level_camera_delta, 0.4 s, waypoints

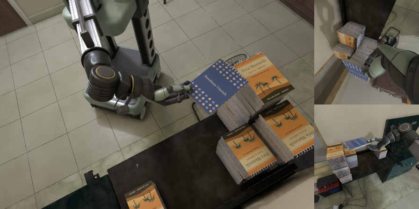R 34 507 309, 98 -13 12, 12 99 7, 6, tips 15 37 124, 20 57 125, 4 57 125, -12 53 122. Camera 902, -9 88 47, 99 10 0

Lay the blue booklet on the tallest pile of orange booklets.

R599499526502495497494t501525489i500484493m501492496r500500500
